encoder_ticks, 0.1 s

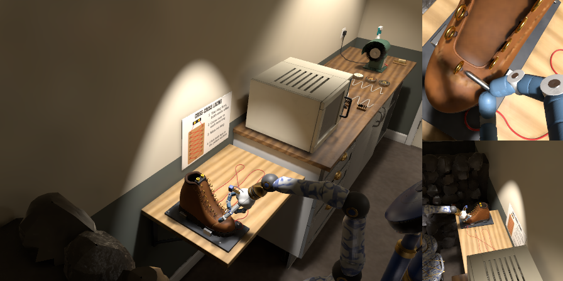R joints 5 3 2 103 14 37 79, 587 8 904, 61 12 -78, 3 -99 -12, 60, tips 0 -97 135, 8 0 131, -9 -1 132. Torso joints 257. Base. Camera 121 1125 2038, 38 -75 -54, -87 -48 5
2103,2078,2066,3219,2210,2474,2948,60,0,-97,135,8,0,131,-9,-1,132,257,0,0,2048

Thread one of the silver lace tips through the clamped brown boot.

2103,2080,2066,3224,2213,2468,2945,44,0,-97,135,3,0,128,-2,-1,128,257,0,0,2048
